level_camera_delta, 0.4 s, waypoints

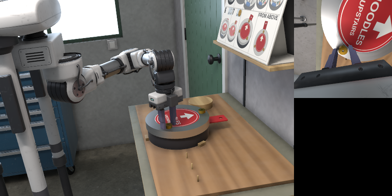R 29 459 951, 1 100 0, 82 0 58, 34. Base. Camera 564, -3 35 94, 100 10 0

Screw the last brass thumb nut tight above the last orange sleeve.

R480452497500500500516 B500500500
